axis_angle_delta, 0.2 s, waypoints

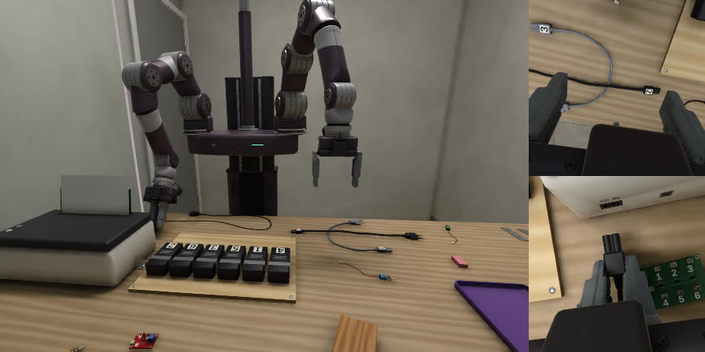R 348 -241 43, 51 0 -86, -1 -100 0, 18. L 384 315 207, 0 0 -100, 0 -100 0, 94. Base. Camera 1074 202 396, -96 -11 -24, -11 99 -2

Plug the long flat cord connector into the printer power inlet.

right position: 0.8 -0.1 -0.2; gripper: 0.0
left position: 0.0 0.0 0.0
